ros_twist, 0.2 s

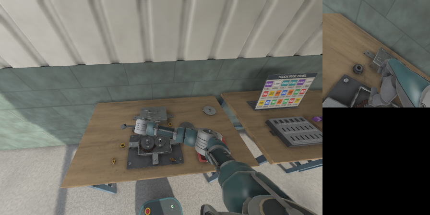R 563 67 900, 3 8 -100, 100 -6 2, 28, tips 16 17 107, 16 77 108, 6 43 74, -10 40 64, -22 40 57. Base. Head -8 47. Camera 133 -13 1568, 67 -9 -73, -14 -99 0

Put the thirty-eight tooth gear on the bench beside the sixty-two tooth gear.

twist: {linear: {x: -0.152, y: -0.186, z: 0.058}, angular: {x: 0.00, y: 0.00, z: 0.00}}
gripper: {position: 0.028}
thumb: {thumb_x: 0.000, thumb_y: 0.000, thumb_z: 0.000}
index: {index_x: 0.000, index_y: 0.000, index_z: 0.000}
middle: {middle_x: 0.000, middle_y: 0.000, middle_z: 0.000}
ring: {ring_x: 0.000, ring_y: 0.000, ring_z: 0.000}
little: {little_x: 0.000, little_y: 0.000, little_z: 0.000}
cmd_vel: {linear: {x: 0.000, y: 0.000}, angular: {z: 0.00}}
head: {pan: 0.00, tilt: 0.00}
